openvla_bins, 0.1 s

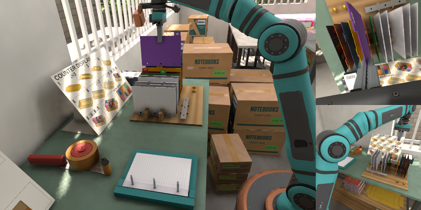R 11 -316 994, 4 89 46, -20 46 -87, 1. Base. Camera 1369, -5 -86 -51

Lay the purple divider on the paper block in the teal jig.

128 138 113 117 127 130 0 128 128 128
